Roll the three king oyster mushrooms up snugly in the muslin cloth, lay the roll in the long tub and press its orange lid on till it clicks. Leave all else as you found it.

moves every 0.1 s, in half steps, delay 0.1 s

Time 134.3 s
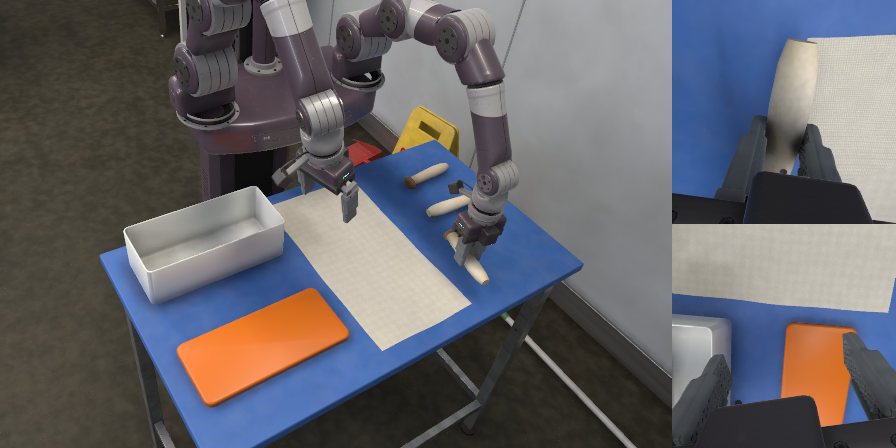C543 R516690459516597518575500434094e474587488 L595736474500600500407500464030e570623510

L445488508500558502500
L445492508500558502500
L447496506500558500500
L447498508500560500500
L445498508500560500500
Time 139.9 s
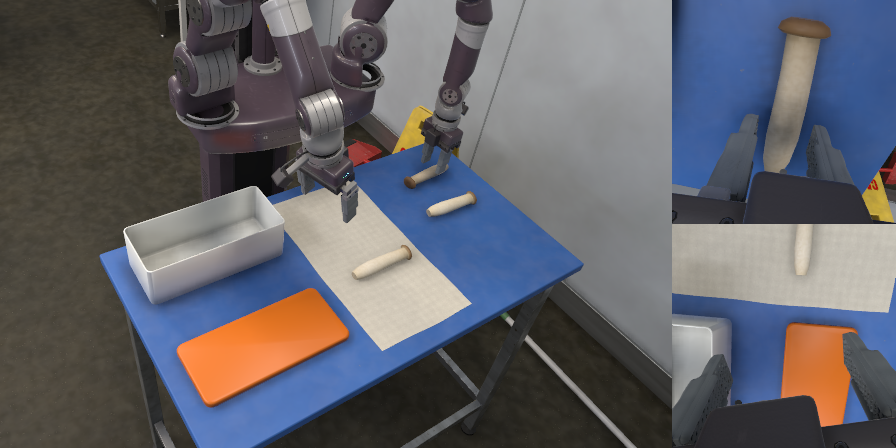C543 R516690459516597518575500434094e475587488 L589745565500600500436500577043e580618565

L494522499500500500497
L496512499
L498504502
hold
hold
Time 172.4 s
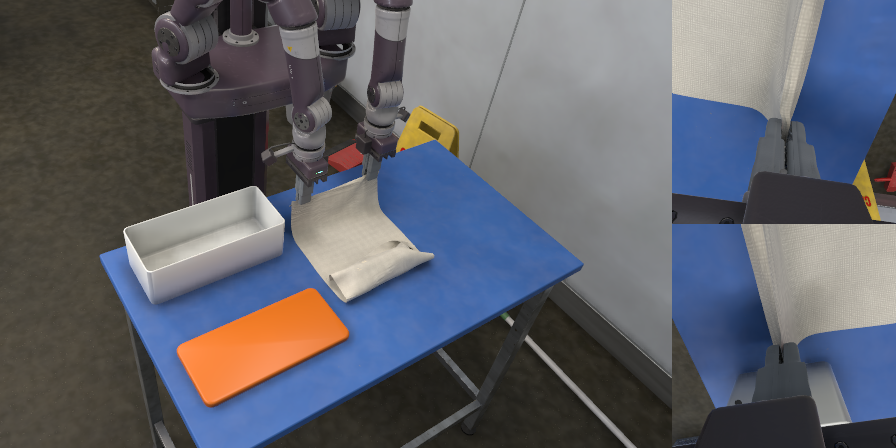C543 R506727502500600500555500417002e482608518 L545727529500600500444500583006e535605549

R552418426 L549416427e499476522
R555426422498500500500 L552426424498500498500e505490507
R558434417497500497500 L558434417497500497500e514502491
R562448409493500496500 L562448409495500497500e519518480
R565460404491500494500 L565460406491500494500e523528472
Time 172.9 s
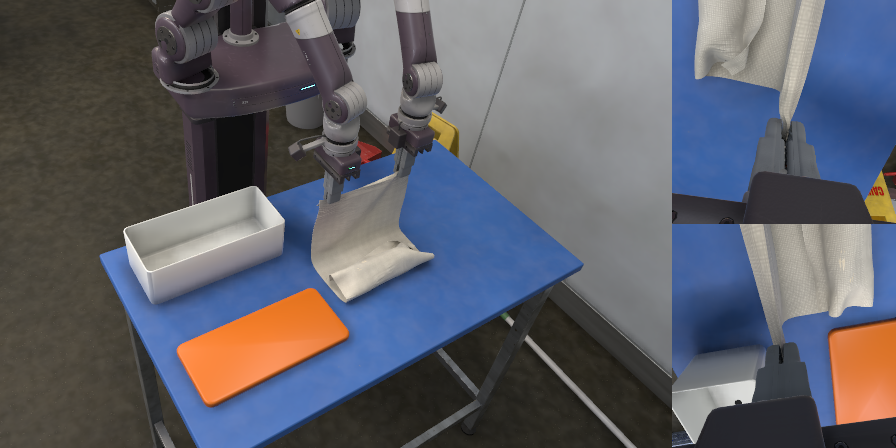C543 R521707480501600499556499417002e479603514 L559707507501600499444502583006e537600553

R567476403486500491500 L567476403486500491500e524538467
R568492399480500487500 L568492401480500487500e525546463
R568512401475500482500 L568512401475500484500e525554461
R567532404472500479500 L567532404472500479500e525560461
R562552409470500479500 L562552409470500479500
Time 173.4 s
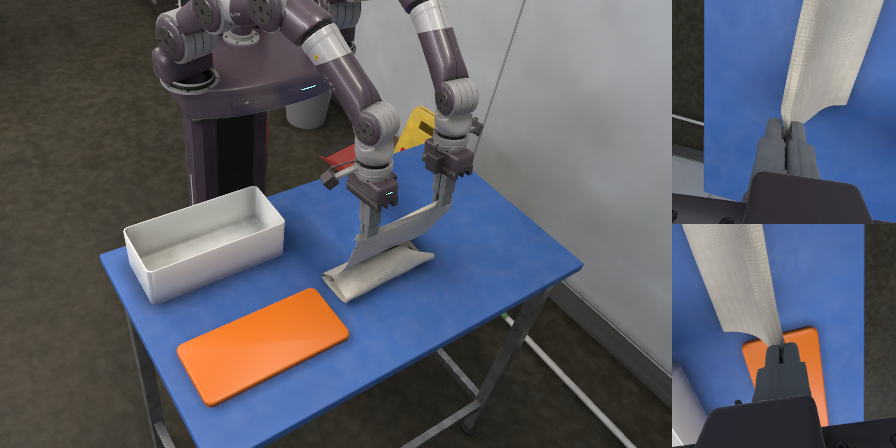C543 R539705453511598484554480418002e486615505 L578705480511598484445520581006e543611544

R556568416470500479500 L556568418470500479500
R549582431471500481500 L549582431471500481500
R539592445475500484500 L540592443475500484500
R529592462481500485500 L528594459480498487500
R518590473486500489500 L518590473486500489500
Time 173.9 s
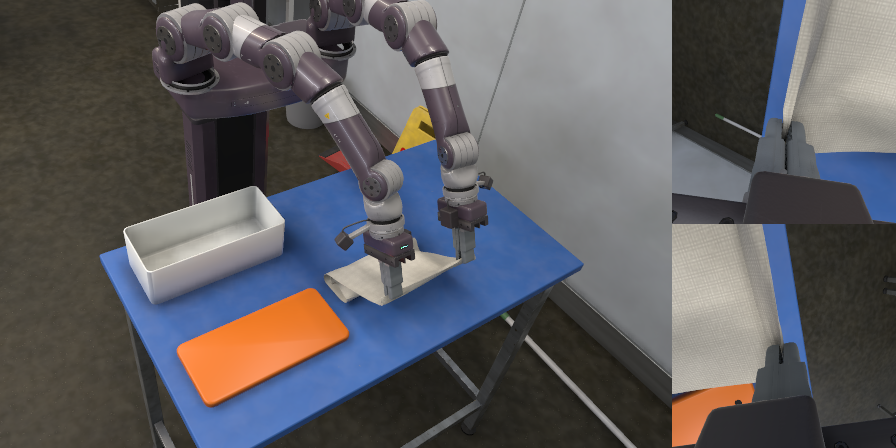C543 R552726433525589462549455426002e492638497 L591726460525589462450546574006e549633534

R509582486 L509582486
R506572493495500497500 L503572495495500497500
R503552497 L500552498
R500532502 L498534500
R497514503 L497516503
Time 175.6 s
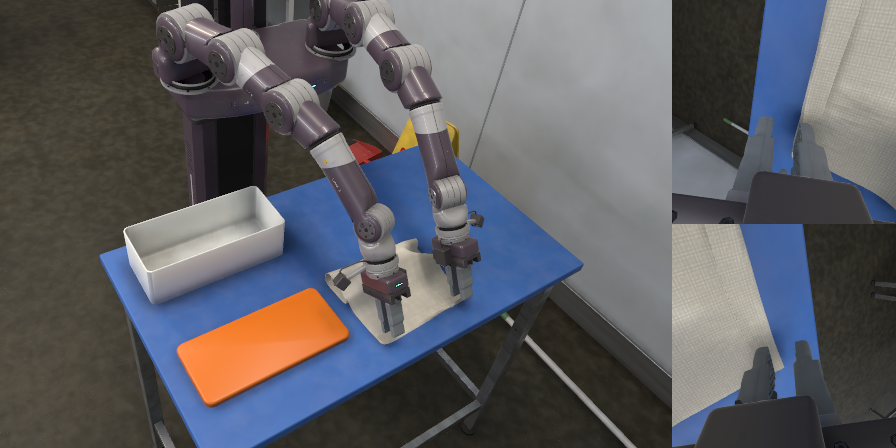C543 R554746429529586457547448429020e494661495 L594746456529586457452551571020e551655531

R492480508 L494480509
R491464514 L491464514
R490452524500500500540 L488452524500500500540
R492446543500500500540 L492446543500500500540
R494448562502500502529 L497446565502500500540
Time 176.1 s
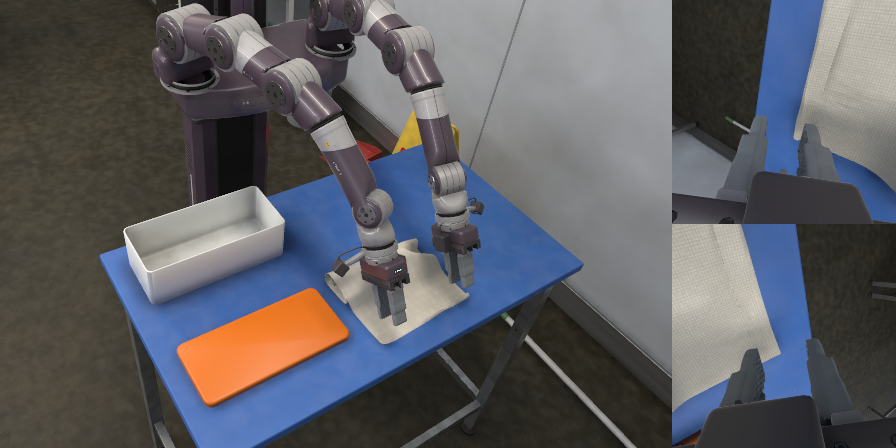C543 R553738433529585457547448429052e494651496 L592738460529585457452552571044e550645532

R496460579508500508500 L501452586509500506535
R496478591518500512500 L498458598518500512500
R493498595530500519500 L495464601530500519500
R486512595539500527500 L489470600539500527500
R487518593543498528500 L486472595542500530500
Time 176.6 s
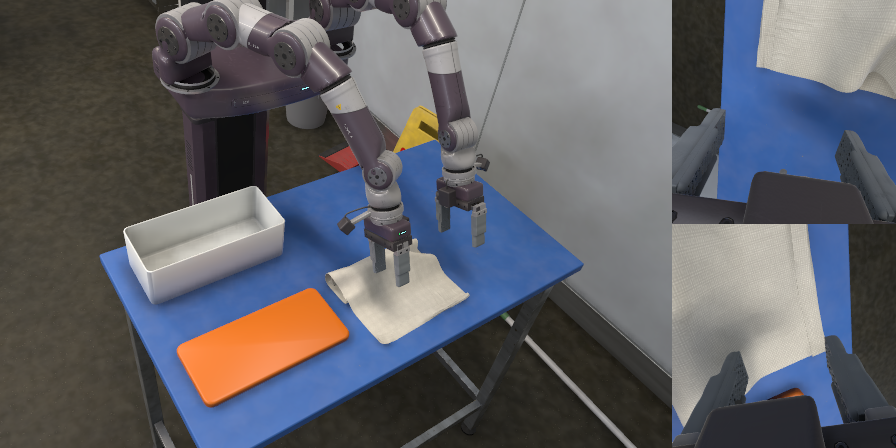C543 R552732455519594471552465422066e496636504 L592727485520594472448535578094e553624541

R489516586541498526500 L488472588541500528500
R491512568532498520500 L491476568532500522500
R492506545522500513500 L492484545521500515500
R493502523511500507500 L495490523511500507500
hold
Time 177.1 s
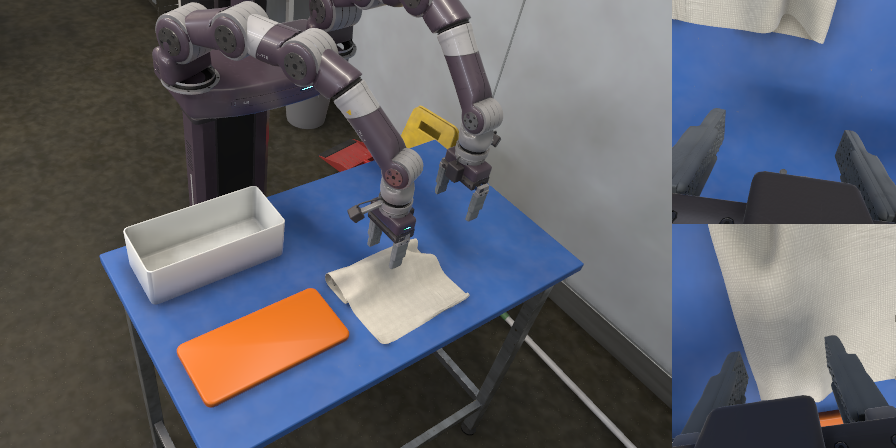C543 R550735473501600498556498417066e500641506 L590721503501600499444502583094e556620546

R498498502502500500500 L496498501502500500500
hold
hold
R498500502500500500497
R499502504
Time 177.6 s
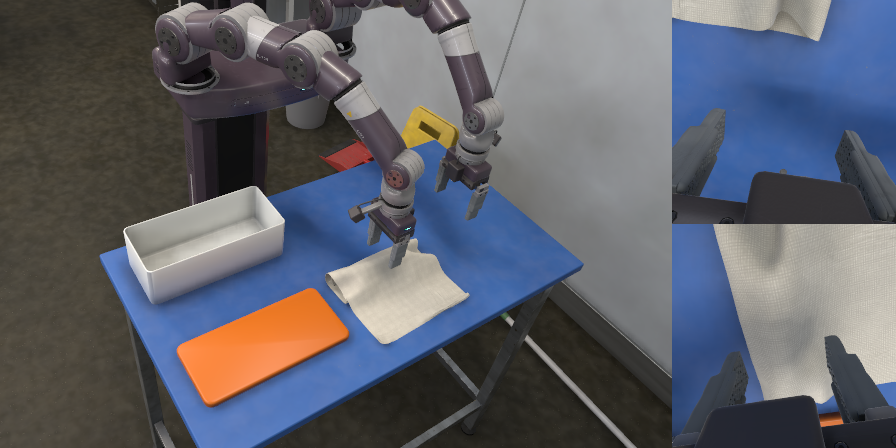C543 R550736473500600500556499417064e500642506 L590721503500600500444500583094e556620546

R499506506500500500497
R501508506
R501508504500500500497
R501508504
R501508504500500500497
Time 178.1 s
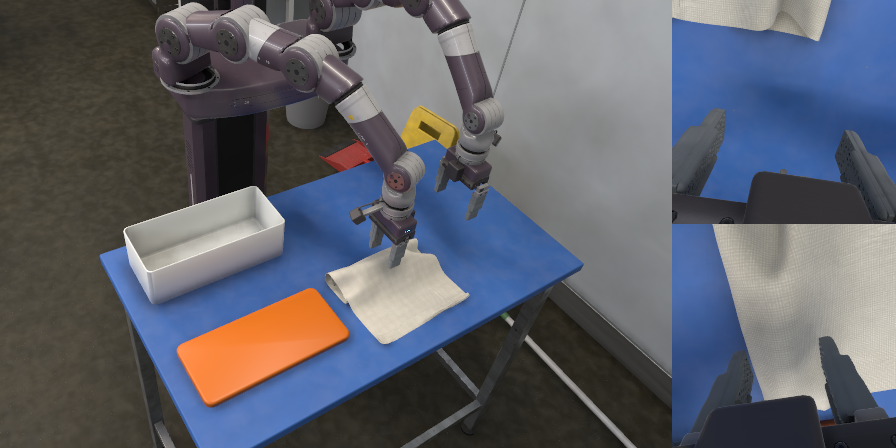C543 R551738474500600500556500417057e501644506 L590721503500600500444500583094e556620546

R501508504
R501508504500500500497
R501508504
R499508506
R499508504
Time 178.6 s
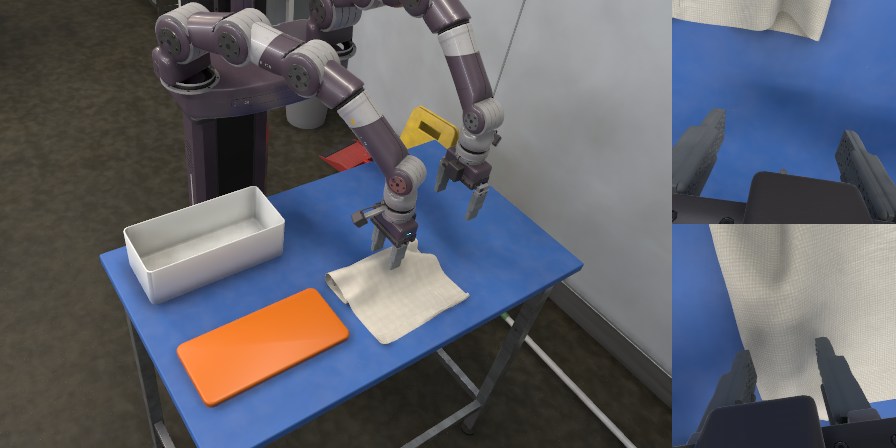C543 R552741475500600500556500417051e502647507 L590721503500600500444500583094e556620546

R499510504
R498510502
R498510502
R498508502
R498508502500500500497
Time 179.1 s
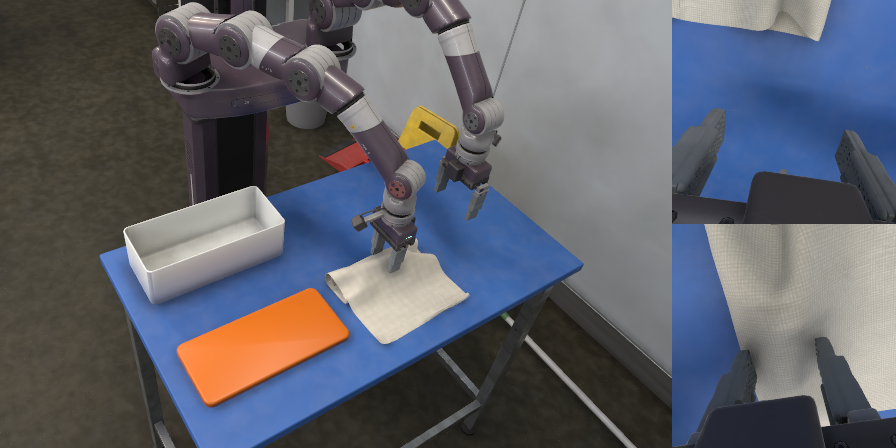C543 R552744475500600500556500417051e502649507 L590721503500600500444500583094e556620546

R496506501500500500496
hold
R498498502500500498503
R498498500500500498497
hold
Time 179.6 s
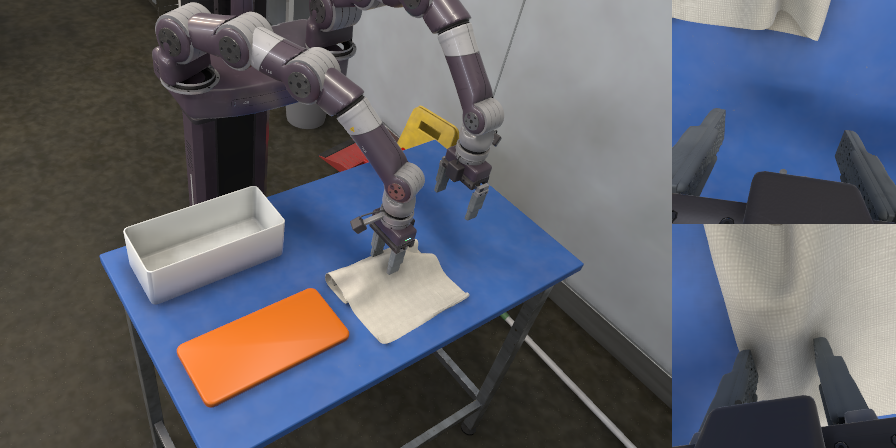C543 R552745475500600500556500417046e502650507 L590721503500600500444500583094e556620546

R498498502500500500497
hold
R496498501500500500497
hold
R498498502500500500497
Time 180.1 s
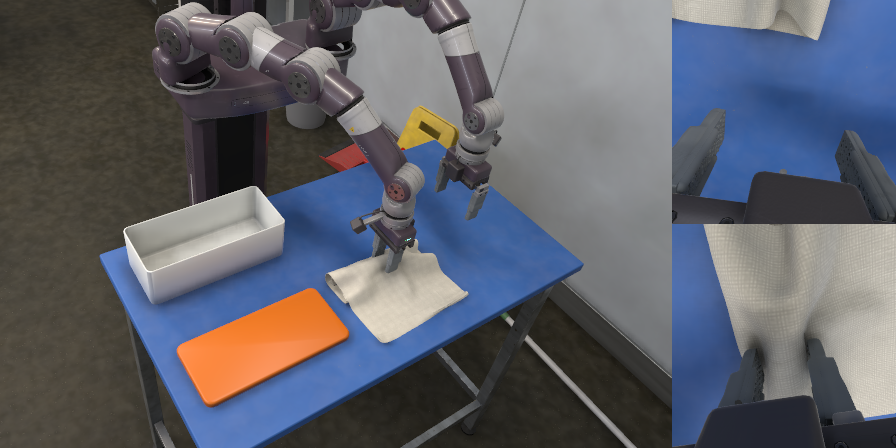C543 R552745475500600500556500417038e502651507 L590721503500600500444500583094e556620546

hold
R498498502500500500497
hold
R496498501500500500497
hold
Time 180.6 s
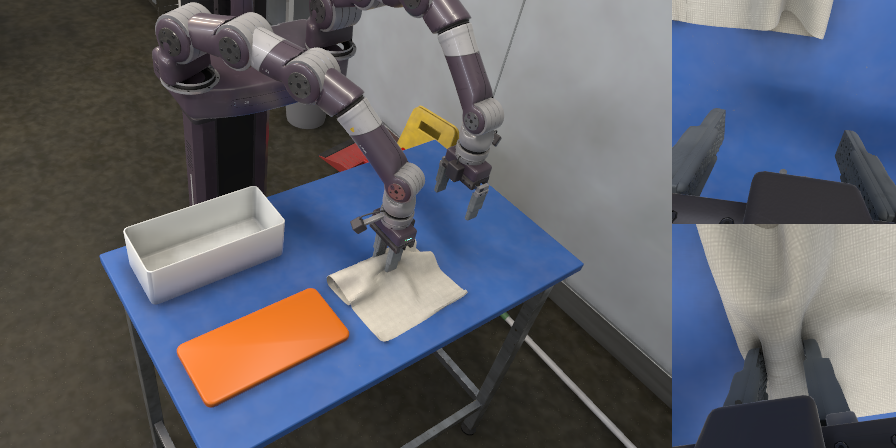C543 R552745475500600500556500417032e502651507 L590721503500600500444500583094e556620546

hold
hold
R495492503
R495482505
R491468510
R486454517
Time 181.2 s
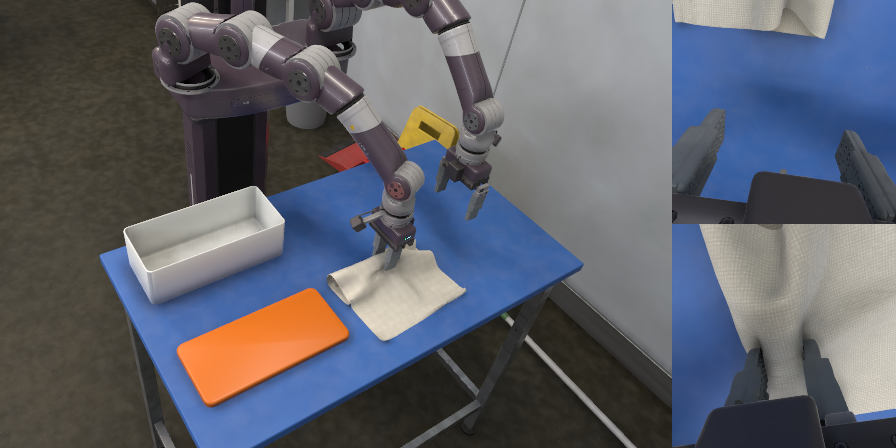C543 R552744476500600500556501417032e502649507 L590721503500600500444500583094e556620546

R476442535
R463434553
R449430570
R440430583
R434438592 L492496500
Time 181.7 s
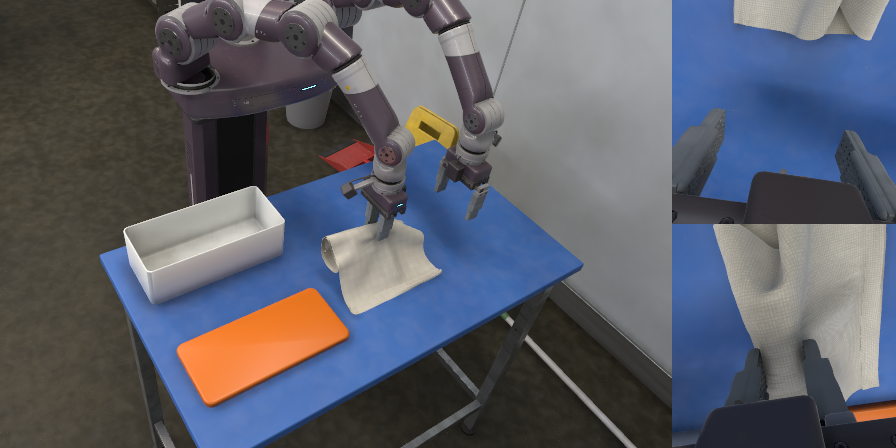C543 R544729487501600500556500417032e498626514 L590721503500600500444500583094e556620546

R431448595 L487494501
R428462599 L481492502
R425474602 L475492501
R425480604 L471492500
R425482602 L469490499
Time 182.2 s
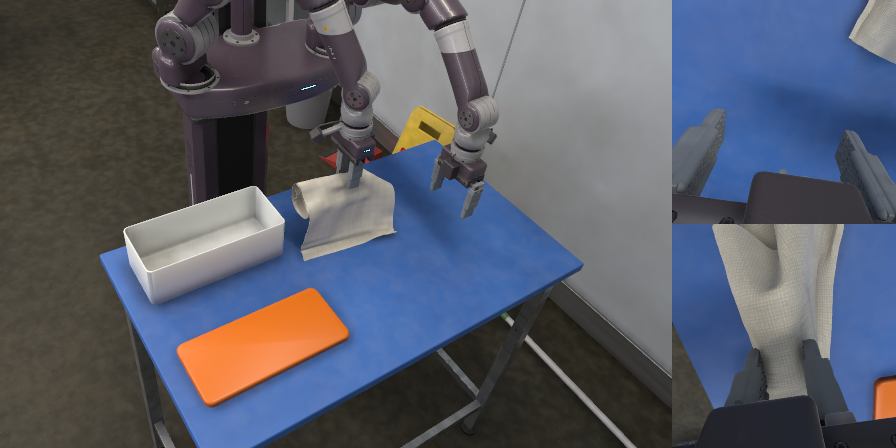C543 R527717513501600500556499417032e487604529 L587720503500600500444500583094e554618546

R423484595 L463488500
R421486585e465464545 L453486500e488494499
R419490559500502502500 L429480498
R417494532 L408472498
R412496500 L402472498
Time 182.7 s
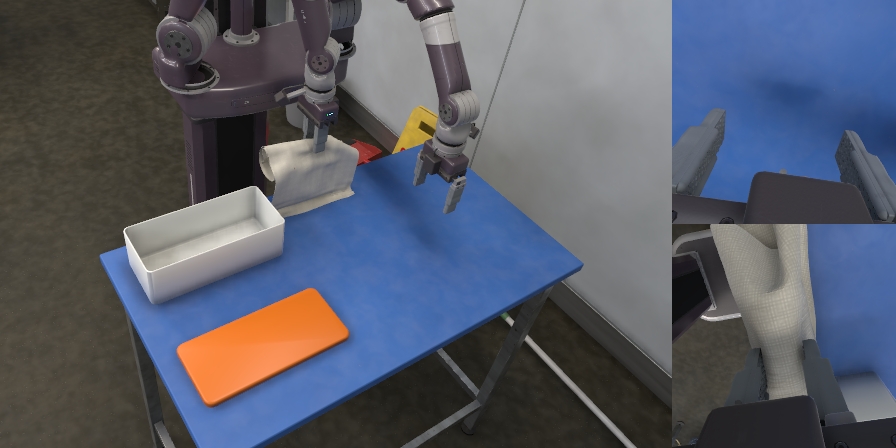C543 R507714537500600499555499417032e476594542 L575717503501600500444501583094e547612546

R405496474 L410476498
R400498451 L425478497
R397498438500500500500e437492461 L437482498e467478501
R397498431 L445484500e471480500
R395498431 L444484502e471482502
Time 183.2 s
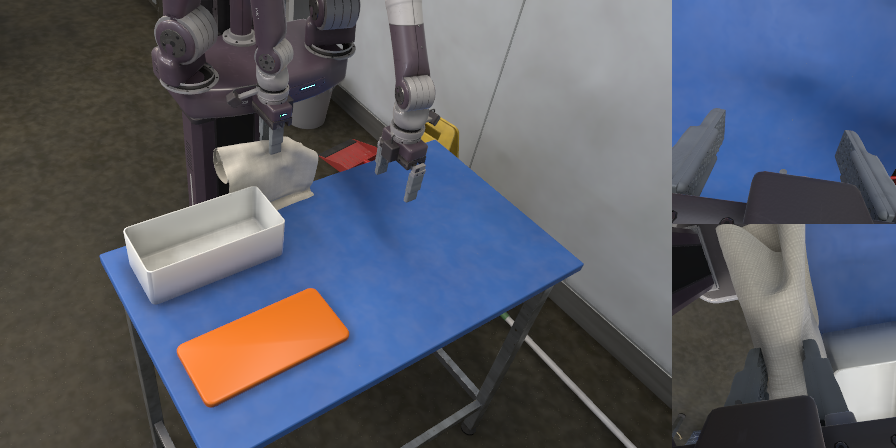C543 R481714529501600500555500417032e462590537 L553711502501600499444501583094e534604548

R398498434500500502500e442498458 L444482502
R406498437 L445484500
R413496441 L442484501
R420496447 L442482501
R427498451 L444484502
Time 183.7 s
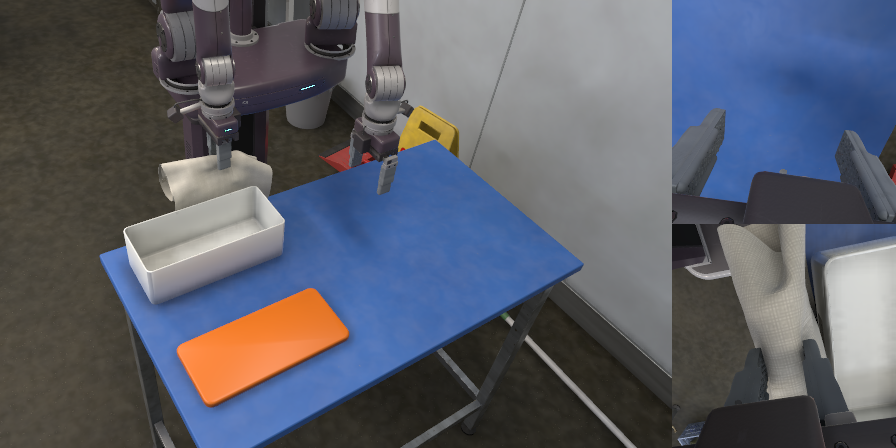C543 R455714511501600501555500417032e447589526 L537707502501600499444501583094e526600550

R434498456 L449484501
R448498466498500502500 L461488501
R466498478 L475492502
R484496490
hold
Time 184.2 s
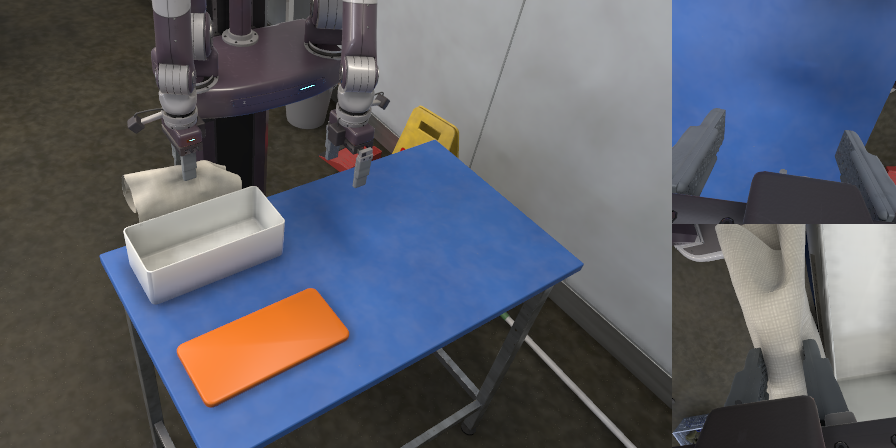C543 R439714501501600500555499417032e437590520 L525704501501600500444501583094e519597551

L502498502
hold
hold
hold
L501498504
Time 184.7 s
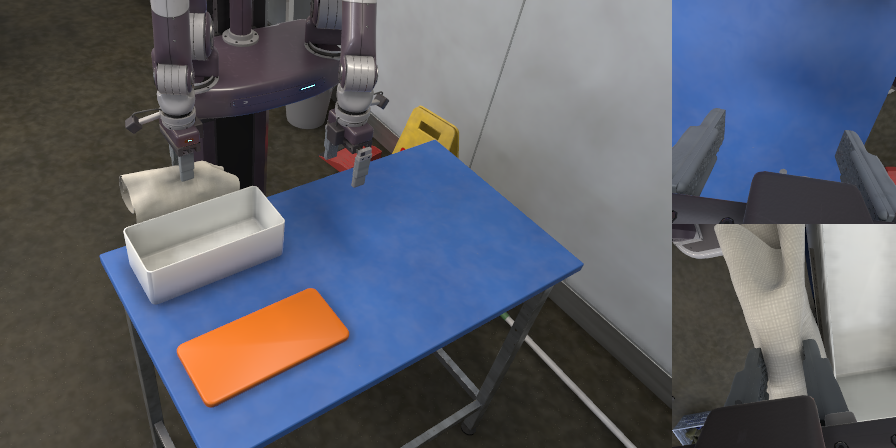C543 R438714500500600500555500417032e437590520 L525703501500600500444500583094e519597551

R502498502 L503500505
hold
hold
hold
R508498494
R514498483
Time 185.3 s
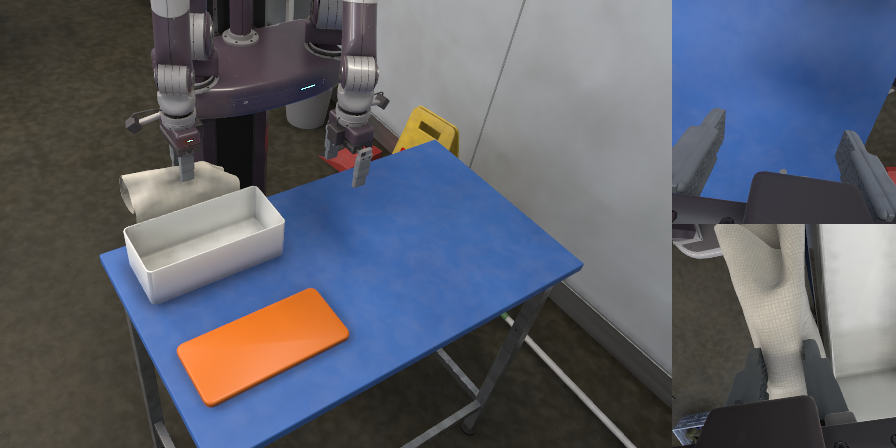C543 R439714500500600500555500417032e437590520 L525704501500600500444500583094e519597551

R524498467
R533498452
R539498445
R541500446500500500500
R535504455502500500500
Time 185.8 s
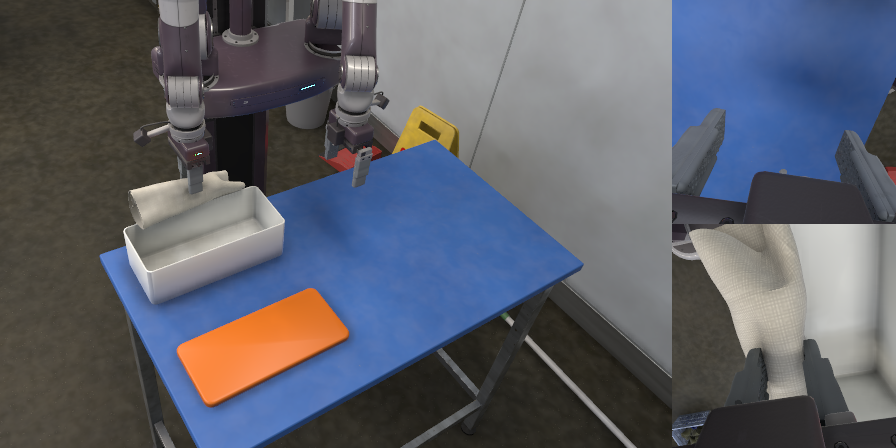C543 R446714490500600500555500417032e441592514 L525704501500600500444500583094e519597551

R526510465503500503500
R515520479507500506500
R506526491510500509500
R499530504512500509500
R495532513511500507500
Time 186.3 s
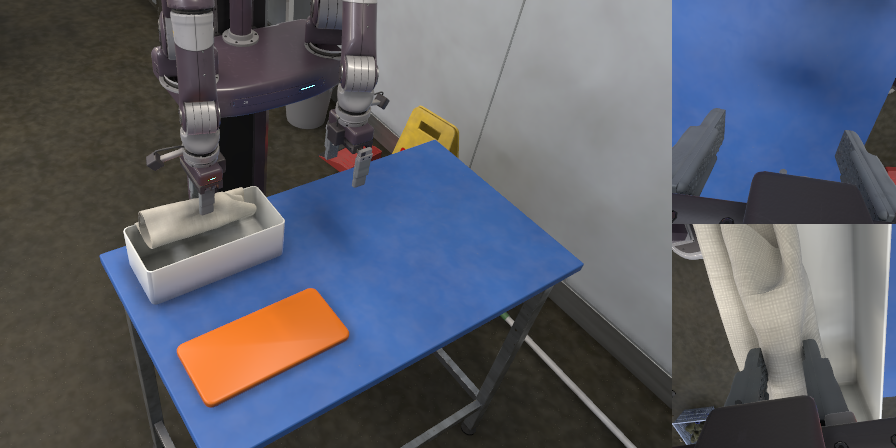C543 R452719481496600507555508417032e447598504 L525704501500600500444501583094e519597551

R493538515
R493544513
R496550507
R502552502
R502546500494500499500
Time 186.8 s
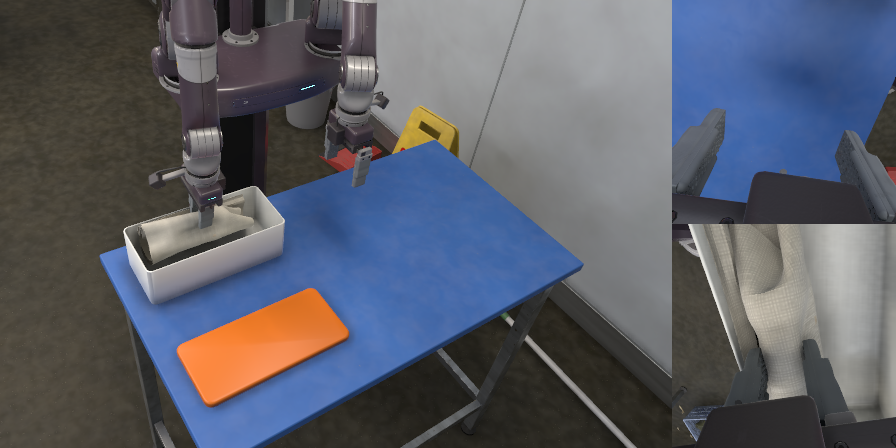C543 R450731483493599512555514418032e449608496 L525704502500600500444501583094e519597551

R504536499491500496500
R505526497488500491500
R505518495486500491500
R503510497487500493500
R502504498491500496500
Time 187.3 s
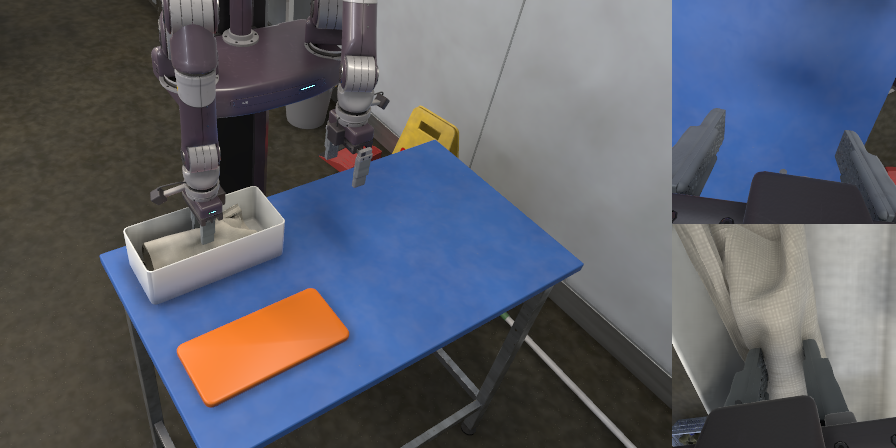C543 R451742482498600504555504417032e450616491 L525704501500600500444500583094e519597551

R502502500
hold
hold
hold
R500498502500500500512
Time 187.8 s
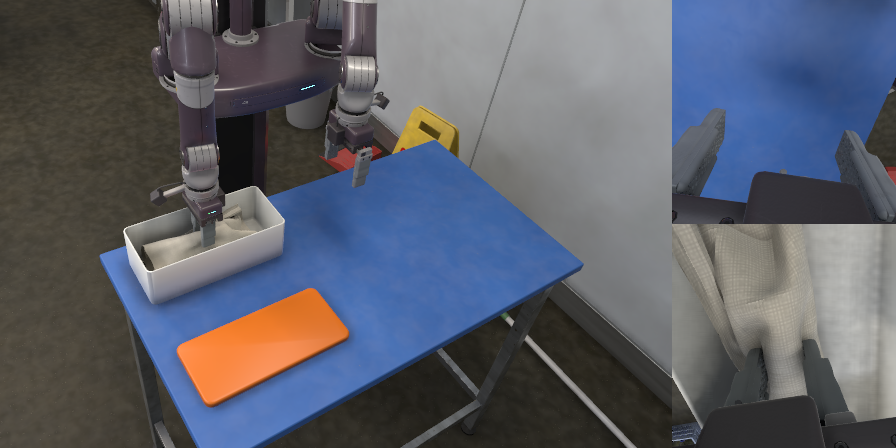C543 R452743481500600500555500417032e449616492 L525704501500600500444500583094e519597551

hold
hold
hold
R501492504 L500500498500500500493
R501484504 L502508492
